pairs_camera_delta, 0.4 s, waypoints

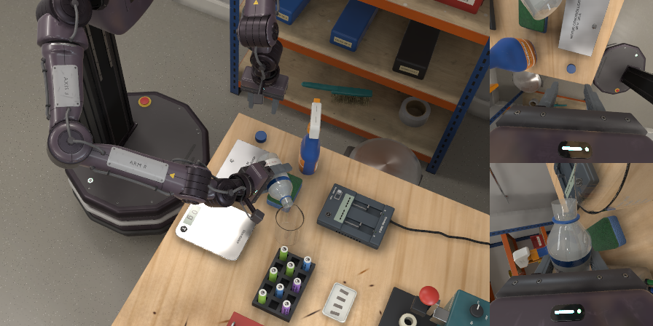R 90 34 1766, 72 -17 67, -42 66 62, 58. L 47 -149 1820, -2 51 86, -96 -26 14, 50. Camera 1643, 1 -51 -86

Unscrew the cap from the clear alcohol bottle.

R: position x=+0 y=-2 z=-3 rotation rx=+3.5 ry=-1.2 rz=+0.6 grip=-4 | L: position x=+0 y=+0 z=+0 rotation rx=+0.1 ry=-0.1 rz=+0.1
